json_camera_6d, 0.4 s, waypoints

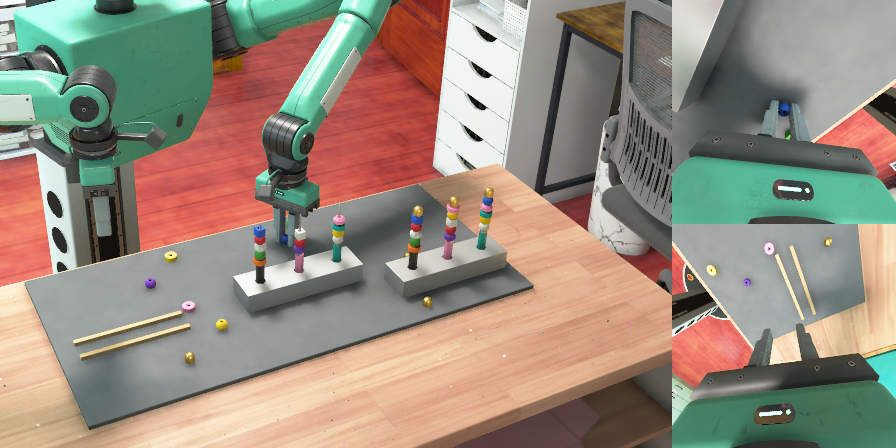R -356 -6 1502, -3 84 54, 23 54 -81, 35. L -92 24 1818, -4 84 54, -85 -31 43, 17. Camera 1035, 4 -84 -54
{"right": {"position": [-0.356, -0.006, 1.502], "rotation": [0.973, -0.099, 0.207, 0.228, 0.535, -0.814], "gripper": 0.035}, "left": {"position": [-0.092, 0.024, 1.818], "rotation": [-0.527, 0.437, -0.729, -0.849, -0.312, 0.427], "gripper": 0.017}}

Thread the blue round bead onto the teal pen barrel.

{"right": {"position": [-0.343, 0.005, 1.509], "rotation": [0.973, -0.099, 0.208, 0.228, 0.535, -0.814], "gripper": 0.035}, "left": {"position": [-0.090, 0.011, 1.809], "rotation": [-0.527, 0.437, -0.729, -0.849, -0.312, 0.426], "gripper": 0.015}}
